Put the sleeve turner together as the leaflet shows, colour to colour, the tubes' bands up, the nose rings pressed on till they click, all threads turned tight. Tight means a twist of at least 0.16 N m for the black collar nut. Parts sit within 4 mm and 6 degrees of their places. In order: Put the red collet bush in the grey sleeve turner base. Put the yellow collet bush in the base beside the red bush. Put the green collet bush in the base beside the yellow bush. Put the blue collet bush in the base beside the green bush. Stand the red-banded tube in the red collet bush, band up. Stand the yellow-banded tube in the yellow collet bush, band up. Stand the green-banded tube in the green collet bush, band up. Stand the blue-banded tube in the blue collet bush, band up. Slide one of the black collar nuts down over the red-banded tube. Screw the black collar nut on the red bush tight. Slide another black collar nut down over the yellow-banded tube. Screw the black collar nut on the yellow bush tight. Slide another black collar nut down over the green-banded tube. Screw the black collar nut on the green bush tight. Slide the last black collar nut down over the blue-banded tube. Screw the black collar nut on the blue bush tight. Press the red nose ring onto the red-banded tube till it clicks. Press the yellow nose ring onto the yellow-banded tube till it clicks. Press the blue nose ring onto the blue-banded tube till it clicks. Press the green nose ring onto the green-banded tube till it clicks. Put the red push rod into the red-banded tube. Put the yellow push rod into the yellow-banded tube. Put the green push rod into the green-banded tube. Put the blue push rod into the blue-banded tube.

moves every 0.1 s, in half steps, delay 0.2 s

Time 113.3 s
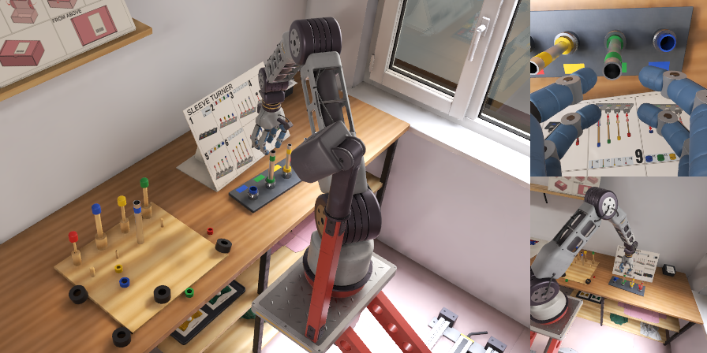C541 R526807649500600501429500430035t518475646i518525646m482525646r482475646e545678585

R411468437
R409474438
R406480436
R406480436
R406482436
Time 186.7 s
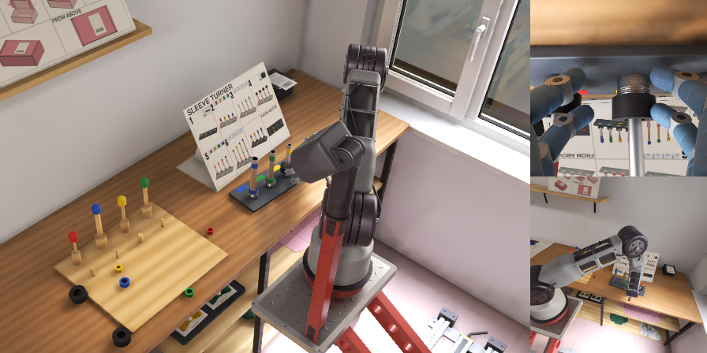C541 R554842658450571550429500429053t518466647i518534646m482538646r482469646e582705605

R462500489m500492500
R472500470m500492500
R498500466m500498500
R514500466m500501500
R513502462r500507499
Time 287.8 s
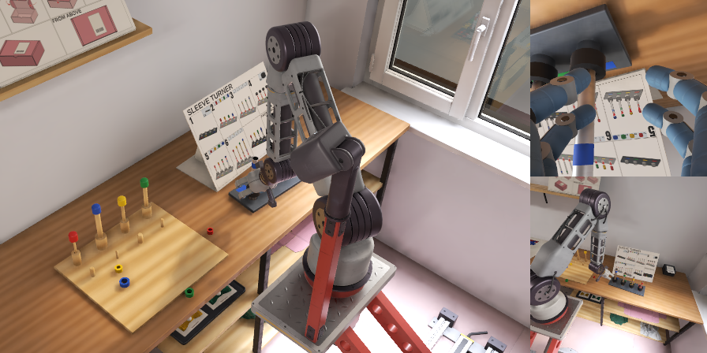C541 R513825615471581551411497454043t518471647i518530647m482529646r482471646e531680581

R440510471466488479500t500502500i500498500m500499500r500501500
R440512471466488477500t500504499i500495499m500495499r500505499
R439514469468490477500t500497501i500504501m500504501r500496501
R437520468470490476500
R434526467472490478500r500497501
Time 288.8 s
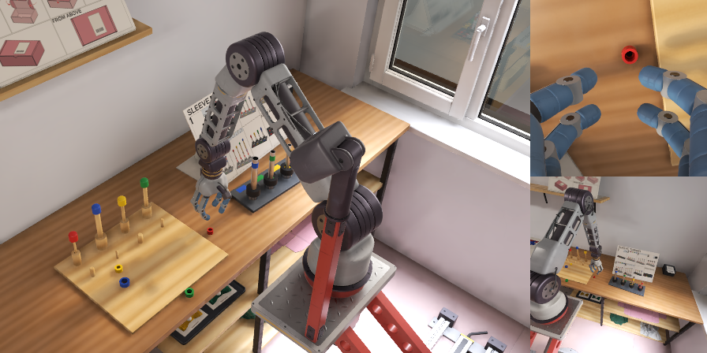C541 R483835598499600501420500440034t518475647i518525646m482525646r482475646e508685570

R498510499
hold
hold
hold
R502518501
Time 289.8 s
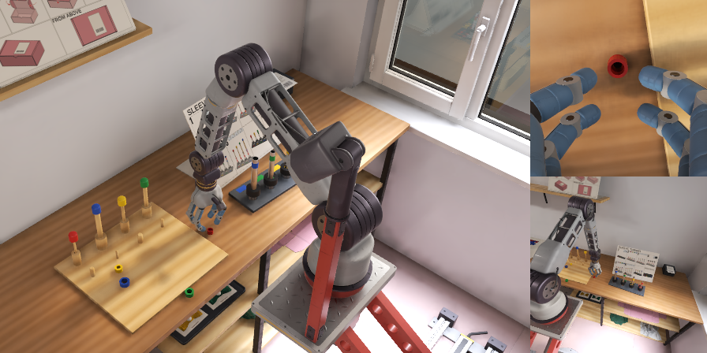C541 R480846597500600500420500440034t518475647i518525646m482525646r482475646e503693573

R498512500t500501500i500499500m500499500r500501500
Ri500499500m500499500r500501500
Rt500506499i500492498m500491498r500508498
Rt500512496i500484495m500484495r500516495
Rt500516494i500479492m500478492r500521492
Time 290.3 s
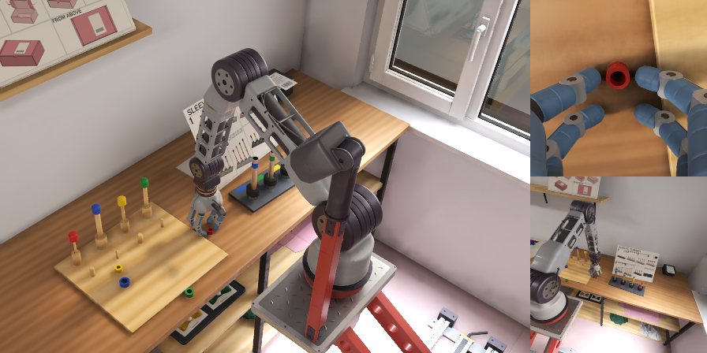C541 R480851597500600500421500439028t518478646i518522646m482522646r482479646e501698575

Rt500513495i500482493m500483493r500517493
Rt500513495m500489496r500511496
R500498500i500482493
R500490500
R500482500t500513495
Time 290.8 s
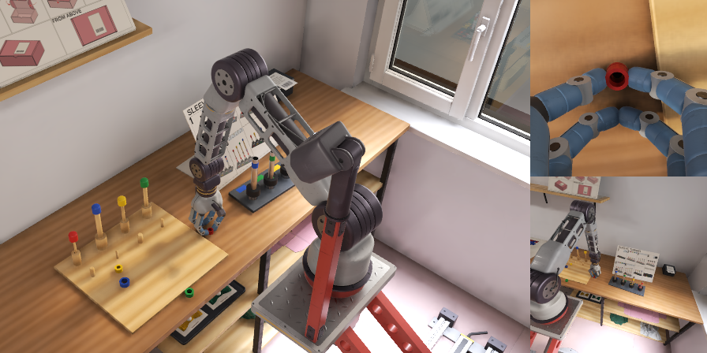C541 R480851597500600500421500439013t518485645i518514644m482506641r482494641e501698575

R500470500
R500464500
R500466500
R502480500
R500490500
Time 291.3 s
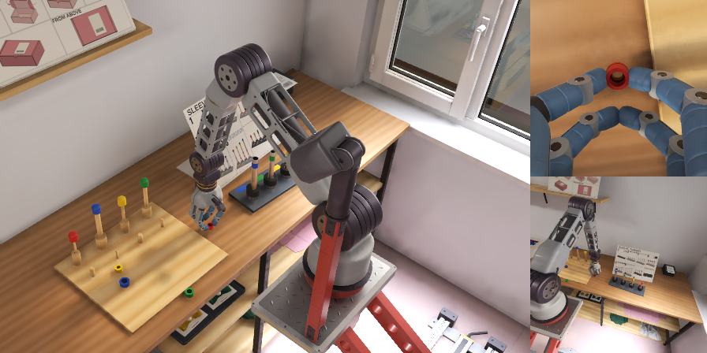C541 R480845597500600500421500439013t518485645i518514645m482506642r482494642e503694573

hold
hold
hold
R494494493500504500500
R487490489500508500500
R485490487500518500500
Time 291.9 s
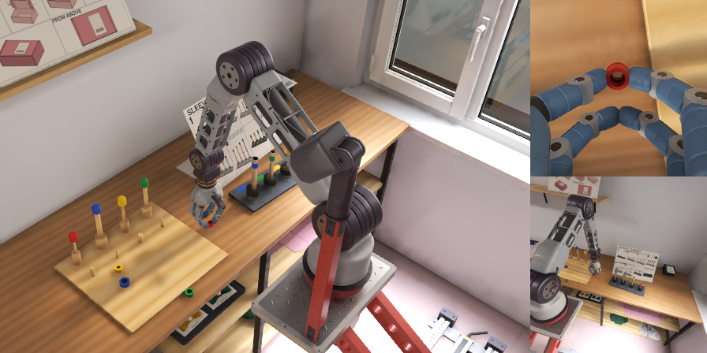C541 R480842596500600500420500440013t518485645i518514645m482506642r482494642e504691572

R485494489500526500500
R489496490500534500500
R490498492500536500500
R492498492500538500500
R490498492500538500500
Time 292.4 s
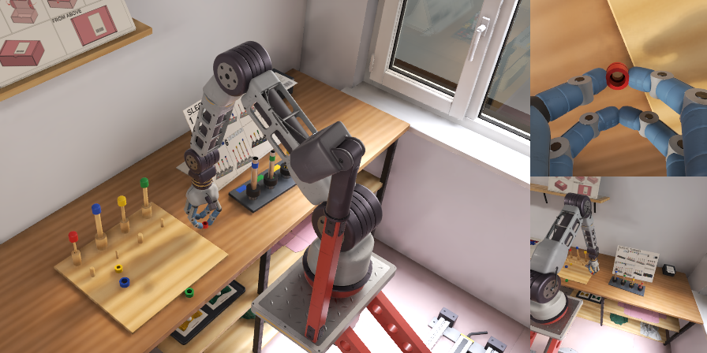C541 R477841594500600500410500457013t518485645i518514645m482506642r482494642e502690570

R492498492500536500500
R490500494500536500500
R492500494500538500500
R492500494500538500500
R492498492500536500500
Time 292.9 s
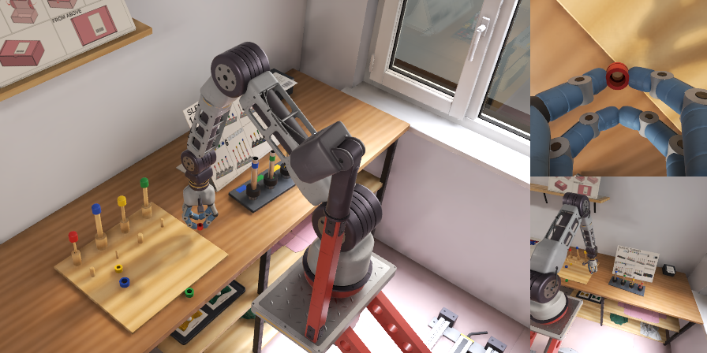C541 R475840592500600500401500488013t518485645i518514645m482506642r482494642e501690568

R492498492500536500500
R490498492500538500500
R490500492500538500500
R490502492500534500500
R492502492500530500500
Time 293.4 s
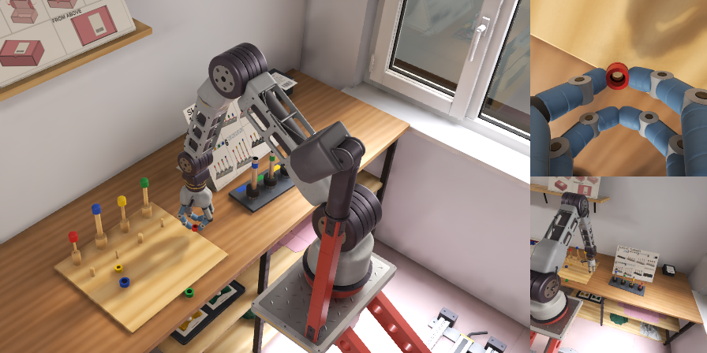C541 R473840590500600500402500521013t518485645i518514645m482506642r482494642e500690566

R490502492500524500500
R490504492500518500500i500481492m500490496
R490510494
R492512494
hold
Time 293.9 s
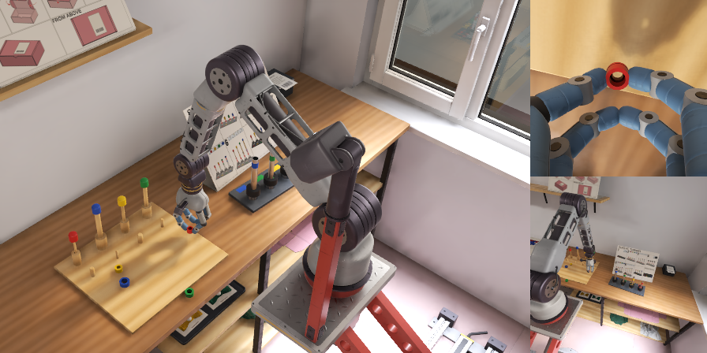C541 R470841588500600500409500542013t518485645i518514645m482506642r482494642e498690565

hold
hold
R500506500
R500512500
R500518500
R500522500500502500500
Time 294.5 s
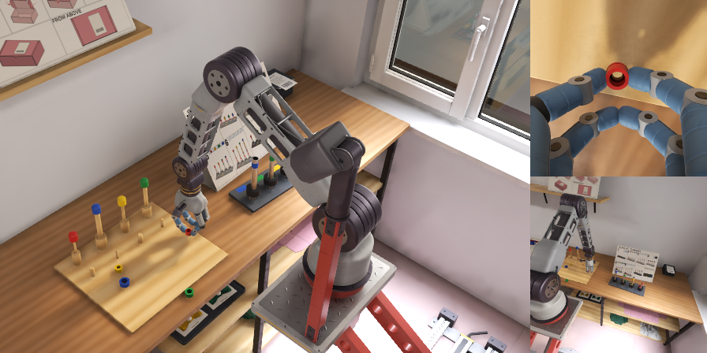C541 R469843587500600500409500542013t518485645i518514645m482505642r482494642e497692565

R500522500
R500520500
R500514500
R500508500t500510497i500485494m500493497r500507497
R500504500t500503499i500495498m500498499r500503499
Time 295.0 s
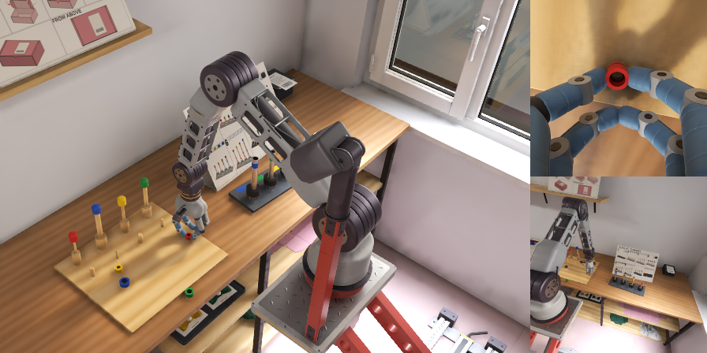C541 R469848587500600500410500543013t518485645i518514645m482505642r482494642e495696566

Rt500499500i500501500m500501500r500499500
hold
Rt500499500r500499500
Rt500499500i500501500m500501500r500499500
Rt500496500i500503500m500503500r500497500
Rt500492501i500507501m500509502r500491502
Rt500490502i500509502m500513503r500488503
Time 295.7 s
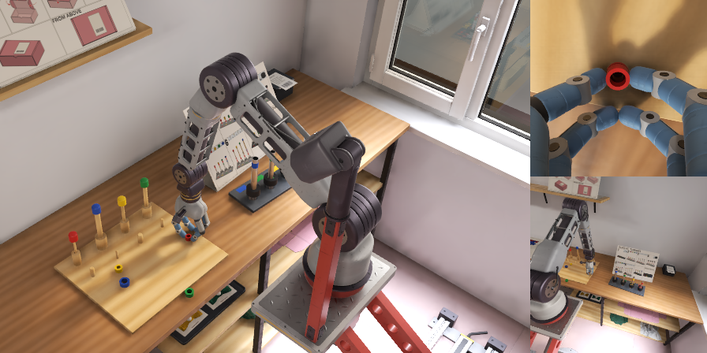C541 R469849588500600500410500543017t518484645i518516645m482507643r482492643e494697567

Rt500490502i500510502m500512503r500489503
Rt501491502i500509502m500508502r500492502
Rt501492501i500509502m500505501
Rm500505501r500497501
Rt500501501i500501501m500503501
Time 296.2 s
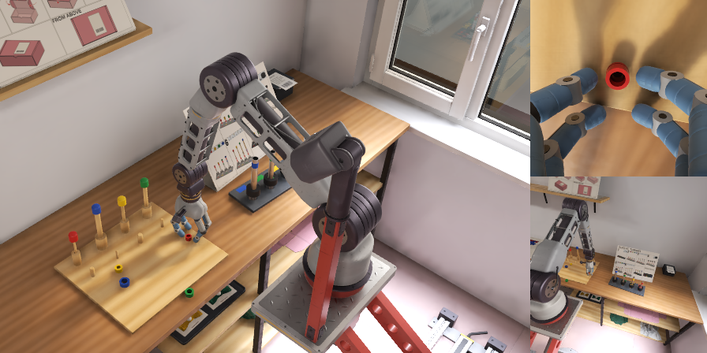C541 R469848588500600500410500543033t518475646i518523646m482520645r482479646e494697567

Rt500506499i500494499m500494499r500506499
Rt500513497i500485496m500485496r500515496
R500494500t500518494i500477491m500478491r500522491
R500474500t500513496i500483494m500486494r500514494
R500462500493500498500t500494503i500512504m500515504r500485504
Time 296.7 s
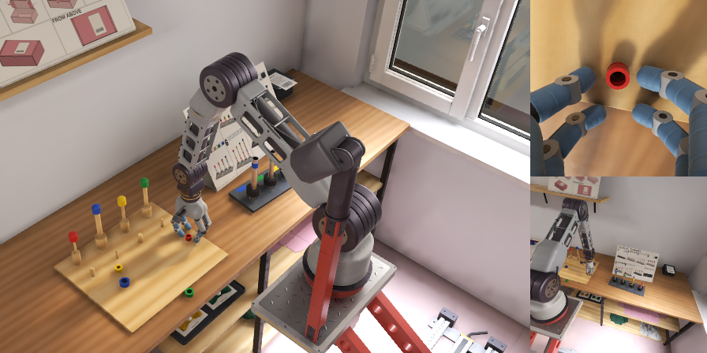C541 R469849587500600500410500543021t519479645i518516644m482513644r482487644e495696567

R499472502484502492500t499492503i500515505r500482506
R499488502484502492500t499491503i500516505
Rt500497501i500506502
Rt500501500i500499500m500502501
Ri500497499
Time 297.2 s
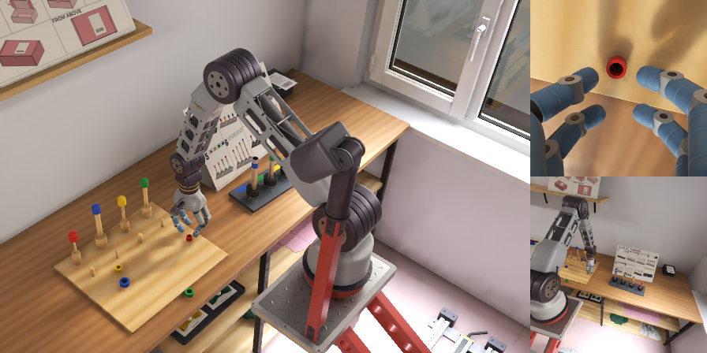C541 R469843587504600491410507543037t518474647i518527647m482523646r482477646e497694567

R500496498i500497499r500501500
R497488495496500499500t500502499m500499500
R496482493489500497500t500501500
R497486497480502495500i500499500
R498490499470502495500
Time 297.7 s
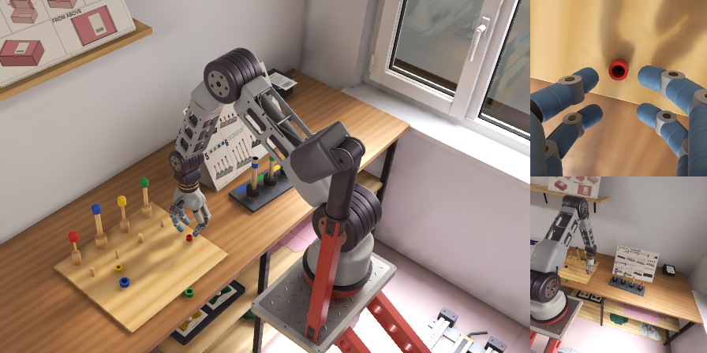C541 R469841587505599489410509543032t518477646i518524647m482524647r482477646e497693567

R498494500462502497500
R498496500459500502500
R498498500460500506500
R500498500461502509500
R500498500461502516500
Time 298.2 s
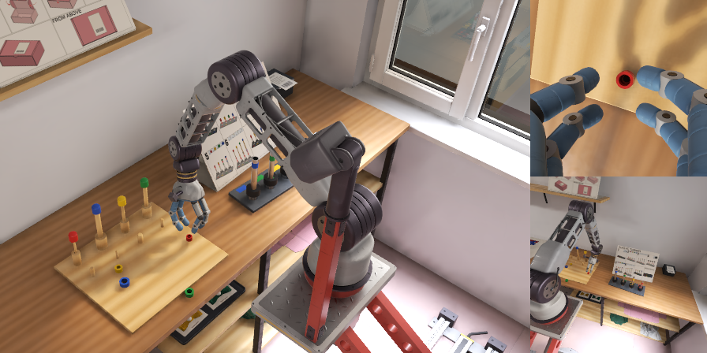C541 R469839586506592462411522540031t518477647i518523647m482524647r482477646e499699573

R500498502462502520500
R500500502464504521500
R502500500466504523500
R502500500469506524500
R502498500469508526500
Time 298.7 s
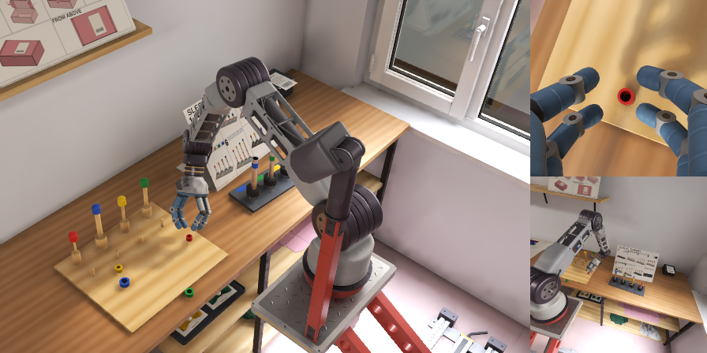C541 R468838585493576435408521534031t518477647i518523647m482524647r482477646e503709585

R502498500472510527500
R501498498474510529500
R501500498478510528500
R501500498479510526500
R500498498484510520500
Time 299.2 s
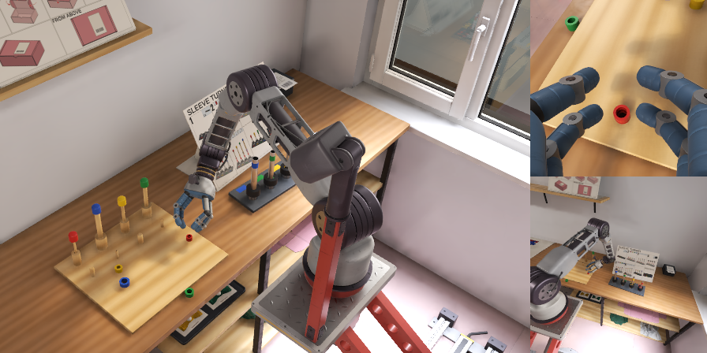C541 R468837584473554420407508537031t518477647i518523647m482523647r482477646e509719594

R499500496489508513500
R498500492494504508500
R498502492
R499502494498500500500
hold
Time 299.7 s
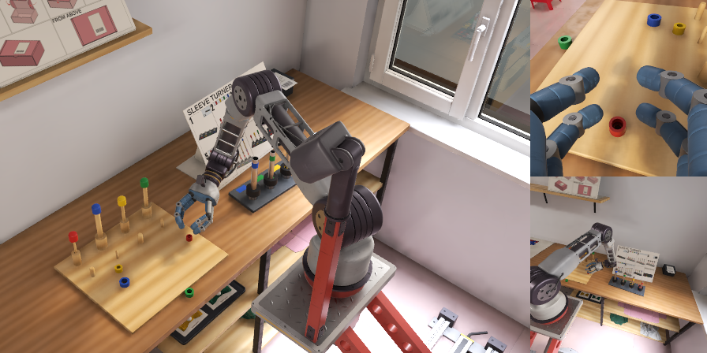C541 R467836583461541417409499542031t518477647i518523647m482523647r482477646e512726598

hold
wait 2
R500506500
R500514500
R500524500
R500528502
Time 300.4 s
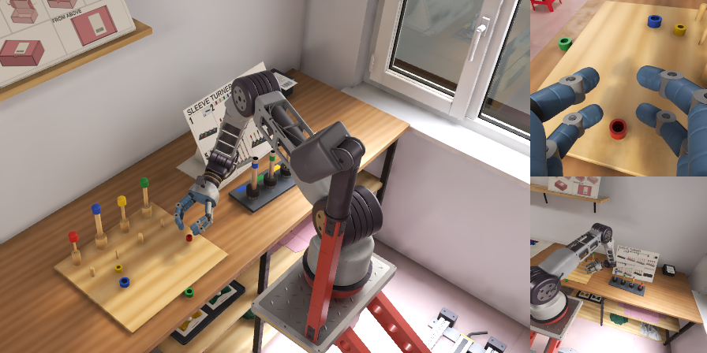C541 R467837582461541417409500542031t518477647i518523647m482523647r482477646e512726598

R502528501
R502524500
R500518500
R500514500
hold
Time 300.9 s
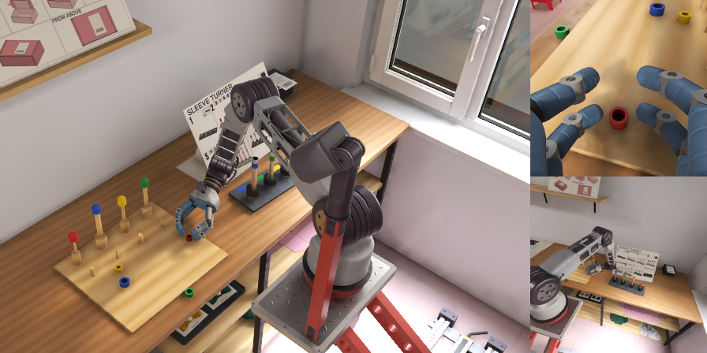C541 R468843582461540417409500542031t518477647i518523647m482523647r482477646e512732599

hold
hold
R500500500500500498500t500504500i500496500m500496500r500503500
Rt500506500i500495500m500495500r500504500
Ri500495500m500495500r500505500
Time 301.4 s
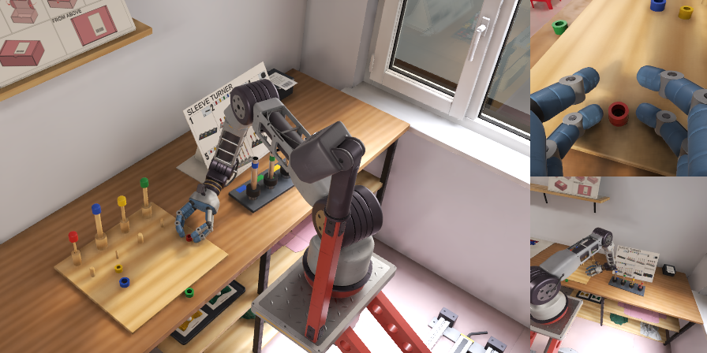C541 R468845582461541417409500542029t518478647i518523647m482523647r482478646e512733600

Rt500506500i500495500m500495500r500504500
Rt500506500i500495500m500495500r500504500
Rt500506500i500495500m500495500r500505500
Rt500506500i500495500m500495500
Rt500506500i500495500m500499500r500499500
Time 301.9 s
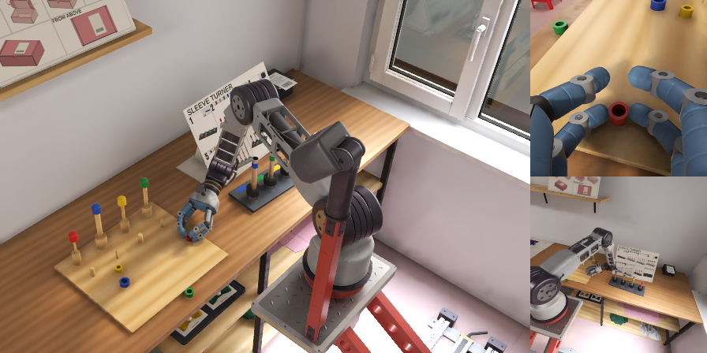C541 R468845582462541417409501542012t518487647i518515647m482516647r482483647e512733600

Rt500506500i500495500r500499500
Rt500505500i500494500m500500499
Ri500494500
Rt500502499i500498499m500497499r500503499
R500496500504500499500t500506497i500493496m500490497r500509497
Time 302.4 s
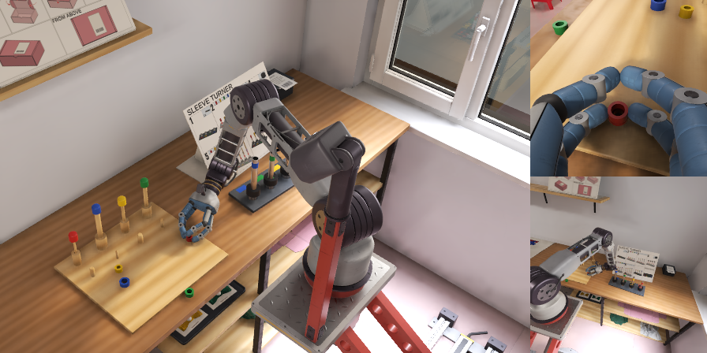C541 R468845582462541417409501542000t518495647i518509647m482516647r482482647e512733600

R498490499511500495500t500504498i500495497m500493498r500507498
R497484497520500491500r500506498
R496486493530500487500
R498490492535500483500
R496494491537500483500
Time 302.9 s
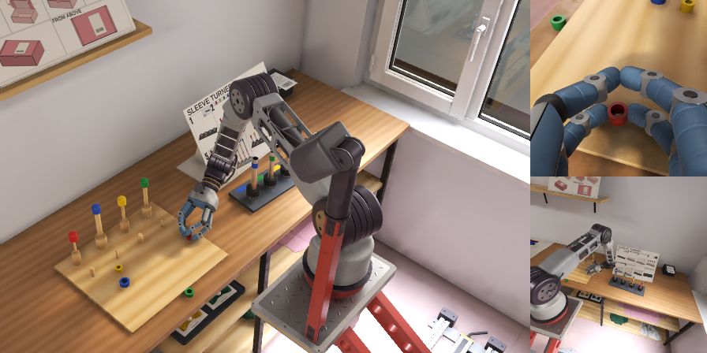C541 R467843582464550421409500542000t518496647i518508646m482514647r482483647e511728598

R496496491537500483500i500496498
R496496491537500483500t500502498
R496498493539500482500
R496500493539500482500
R496502493537500483500
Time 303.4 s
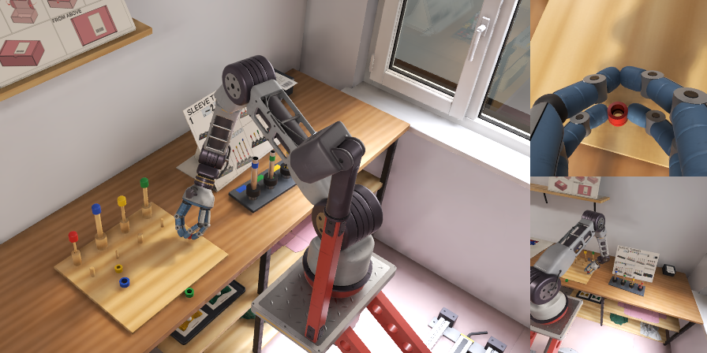C541 R467843581473577442410500543000t518495646i518508646m482514647r482483647e507709588

R496502493537500483500
R496504493539498482500
R496504491538498480500
R498508492537500481500
R498508492537500483500
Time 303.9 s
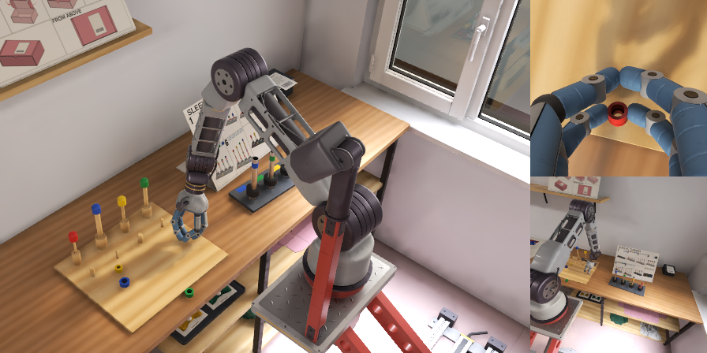C541 R466844580488596473409500542000t518495646i518508646m482514647r482483647e499696572

R499508494535500483500
R497508495530500487500
R498510499522500490500
R500516498513500495500
R500516498507500496500
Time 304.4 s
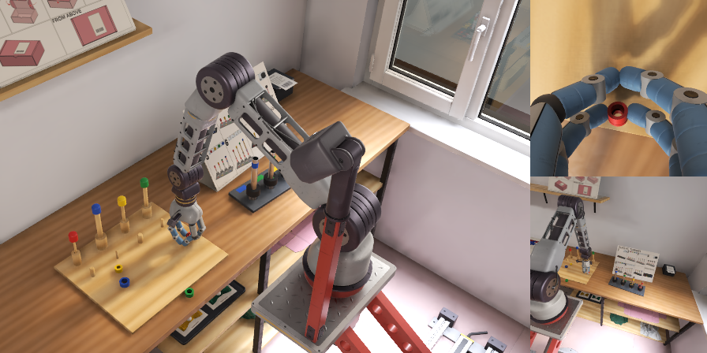C541 R466846579499600498409500542000t518495646i518508646m482514647r482483647e493694562

Ri500497498
Rt500500499i500499499m500496499r500504499
Rt500493500i500506500m500501499r500500499
Rt500484501i500513501m500507500r500495500
Rt500483501i500515501m500509500r500494500
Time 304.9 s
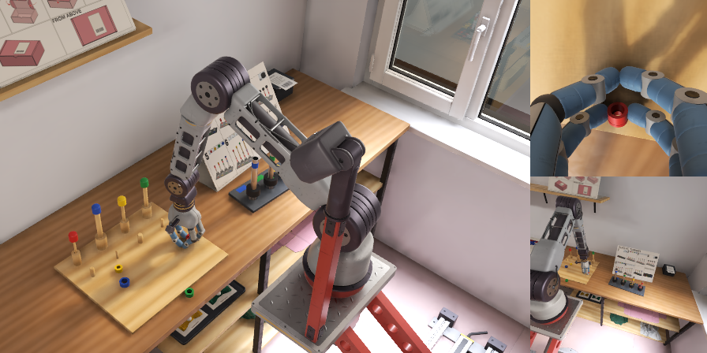C541 R466848579502600503409500542000t518494646i518508646m482514646r482483647e490696559

Ri500512501r500494501
Rt500492500i500509501r500497500
Rt500496500m500501500
Rt500499500i500506501
Rt500502500
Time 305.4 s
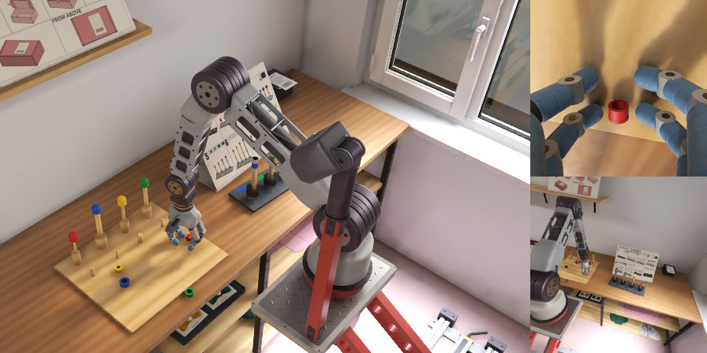C541 R466848579502600503409500542030t518475646i518522646m482523646r482477647e490696559

hold
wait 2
R500500502493502504500
R503498503485502506500
R503498505476500510500i500502501
R501496504472500513500i500498500
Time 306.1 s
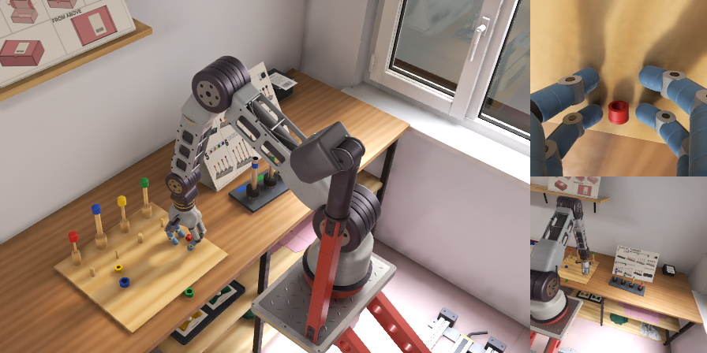C541 R466848579500600500410500543033t518477646i518526647m482523646r482477646e491696560

R501496506469500516500i500497499
R501496506465500517500
R502496508461500518500
R502496510461500518500i500499500
R504496509463500517500
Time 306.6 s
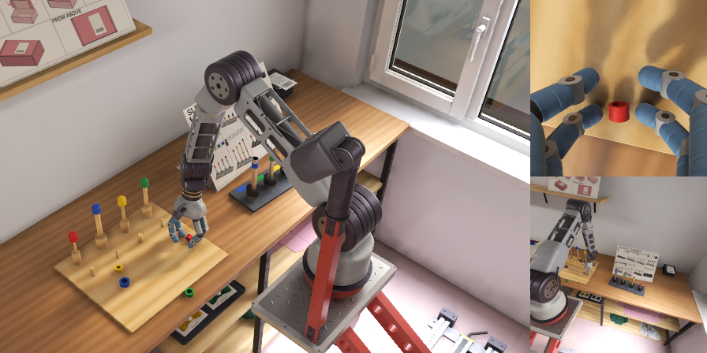C541 R466847580488596474410501543032t518477646i518524646m482522646r482477646e497697571

R504498509463500517500
R504498509463500517500
R506500509463500517500
R506500509463500517500
R504500509461500518500
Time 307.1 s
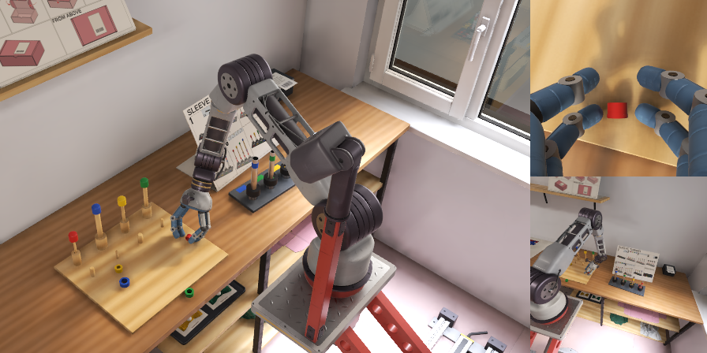C541 R467845581475580446410501543031t518477646i518523646m482523646r482477646e504706584

R504500509461500518500
R504502509463500517500
R504502507467500516500
R503502505472500513500
R503502503480500509500
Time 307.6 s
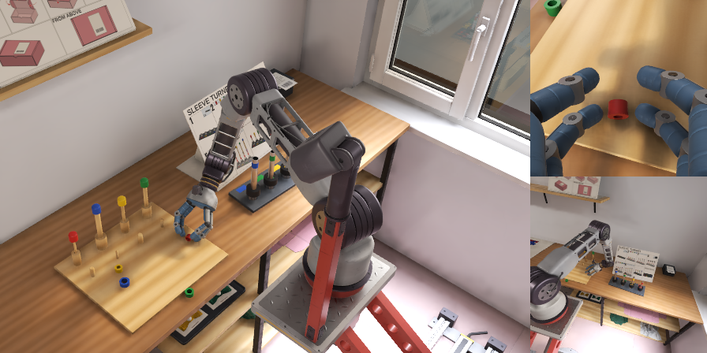C541 R467845583464552423409500542031t518477646i518523646m482523646r482477646e511726597

R503502503485500508500
hold
hold
hold
Rt500501500i500499500m500499500r500501500
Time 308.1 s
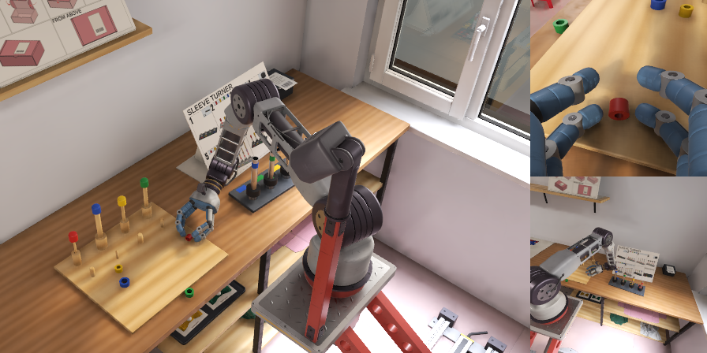C541 R468845583462541417409500542031t518477646i518523646m482523646r482477646e512733600

Rt500504500i500496500m500496500r500504500
hold
Rt500504500i500496500m500496500r500504500
Rt500504500i500496500m500496500r500504500
Rt500504500i500496500m500496500r500504500
Rt500504500i500496500m500496500r500504500
Rt500504500i500496500m500496500r500504500
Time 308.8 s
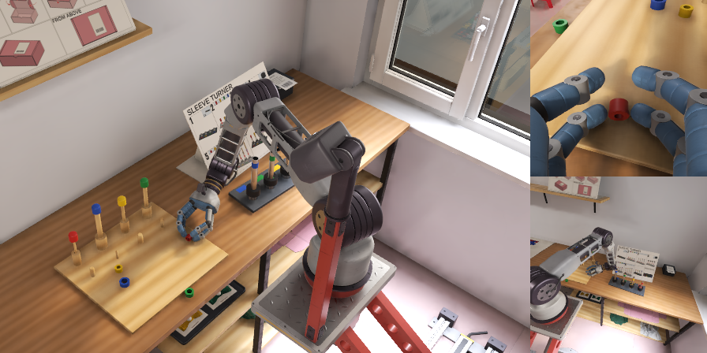C541 R468845583462541417409500542020t518483646i518518646m482517646r482483646e512733600

Rt500504500i500496500m500501500r500499500
Rt500504501i500496501m500501500r500499500
Rt500504501i500496501
Rt500505500i500495500
Rt500506500i500494500
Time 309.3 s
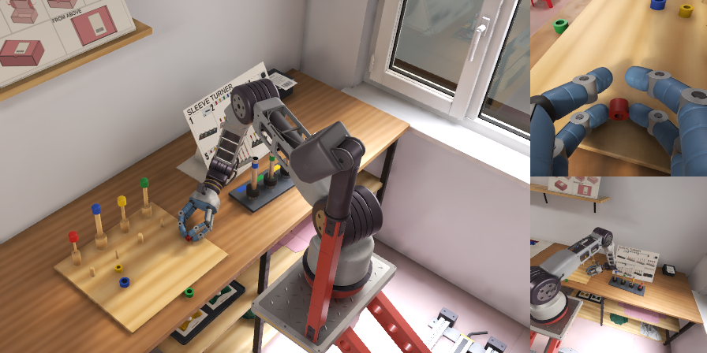C541 R468845583462541417409500542009t518488646i518513647m482517647r482483647e512733600

Ri500494500
Rt500503499i500495498m500494499r500506499
Rt500508495i500487493m500486495r500515495
R500498500t500504498i500494497m500492498r500508498
R498492499505500497500
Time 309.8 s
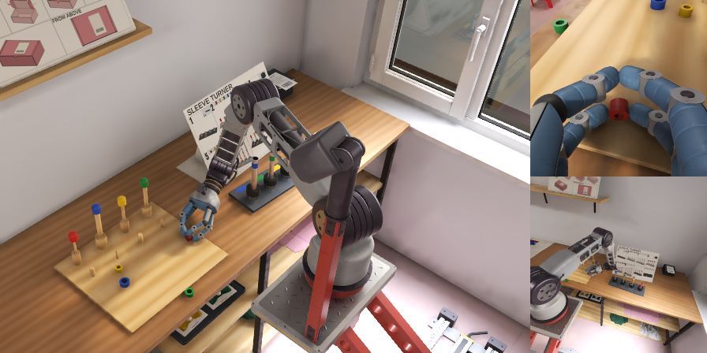C541 R468845583462541417409500542000t518494647i518507647m482516647r482484647e512733600

R497486497515500492500
R497486495526500488500
R498490492534500486500i500495498
R496492493535500483500t500503498
R496494493537500483500
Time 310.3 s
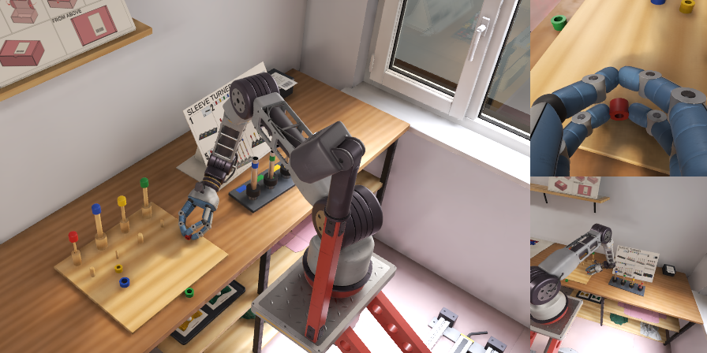C541 R467843583464550422409500542000t518494647i518507647m482515647r482485647e511725597

R496498493537500483500
R496498491537500483500
R496500493537500483500i500496498
R496500491537500483500
R496502493537500483500
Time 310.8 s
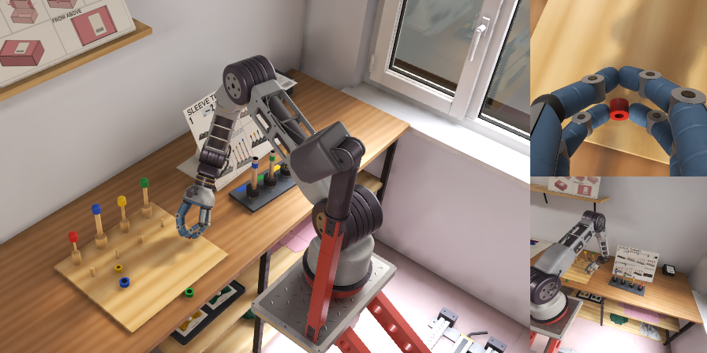C541 R467843581473577442410500543000t518494646i518507647m482515647r482485647e507708587

R496504491537500483500t500503499
R496506493537500483500
R496506493537498483500
R498508492537500481500
R498508492535500483500
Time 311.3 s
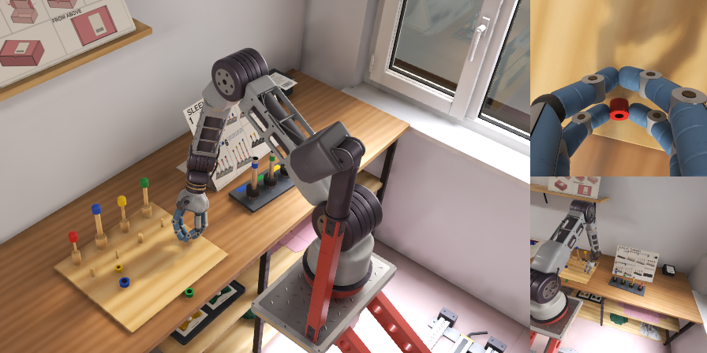C541 R466844580486594469410500543000t518494646i518507646m482515647r482485647e500697574

R497508495532500486500t500502498
R499510496524500488500
R498514499517500492500
R500518500
R500512500504500499500t500503499
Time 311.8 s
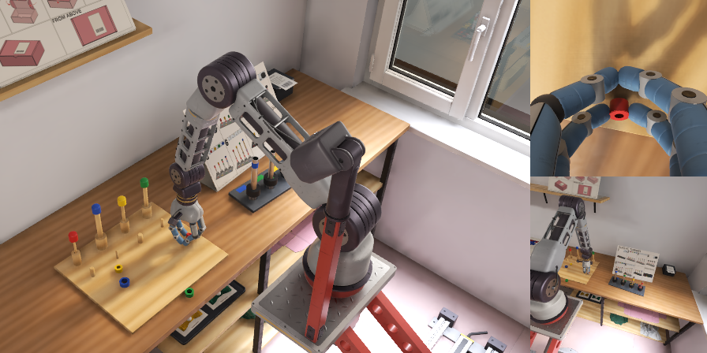C541 R466846579499600496409500542000t518494646i518507646m482515647r482485647e493694562

Rt500502499i500497498m500494498r500506498
Rt500497500i500503500m500498499r500502499
R500502500t500488501i500512501m500504500r500496500
Rt500483501i500517501m500508500r500493500
Rm500508500r500492500
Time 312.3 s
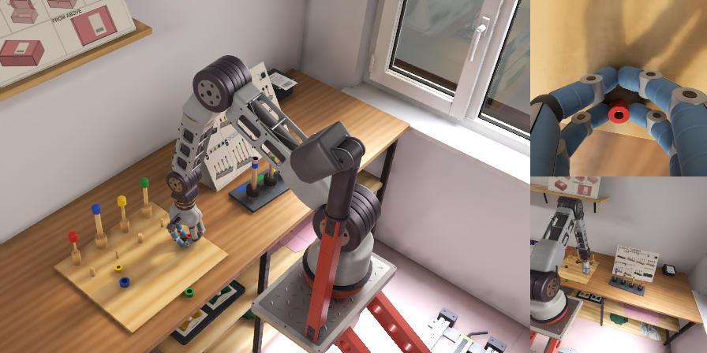C541 R466848579500600500409500542000t518493646i518507646m482515647r482485647e491696561

Ri500511500m500507500r500493500
Ri500508500m500505500r500495500
Rm500504500
Rr500498500
Rt500501500i500499500m500499500r500501500
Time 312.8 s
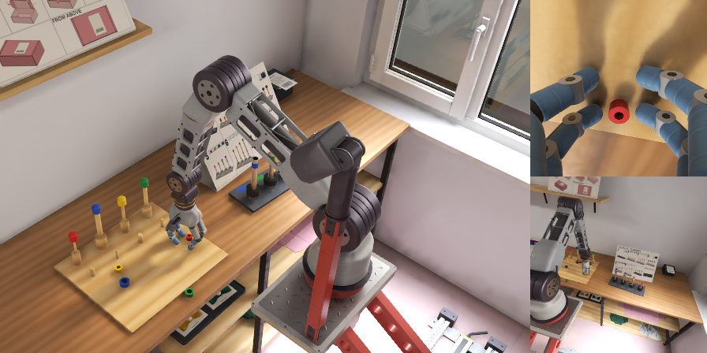C541 R466848579500600500409500542031t518477647i518524646m482523646r482476646e491696561

Rt500507498i500490498m500490498r500510498
Rt500513496i500482495m500481495r500518495
Rt500515495i500479493m500479493r500521493
Rt500494502i500506502m500507502r500493502
Rm500510503r500490503
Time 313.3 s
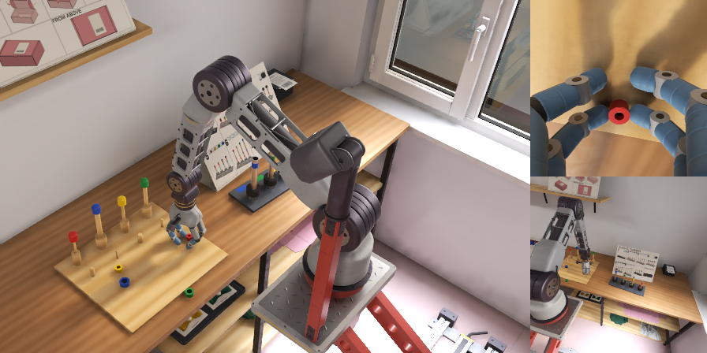C541 R466848579500600500409500542012t518486644i518514643m482515644r482485644e491696561

Ri500514505m500511503r500489503
R500488500m500506502r500494502
R502474500r500496501
R505456511500498500500t500497500i500503500m500502500r500498500
R512446524500496500500i500502500m500500499r500499499
